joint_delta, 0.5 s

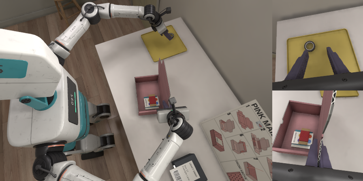R joints 104 34 -99 75 -50 65 -50, 568 -60 108, 6 61 -79, 99 -10 0, 2. L joints 107 42 -115 58 -86 55 26, 724 405 68, 55 7 -83, 14 -99 0, 55. Torso joints 215. Base. Camera 401 -265 863, 4 38 -93, 98 -20 -4

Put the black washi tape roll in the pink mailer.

R500501500501500500500498 L425404551242573515334500
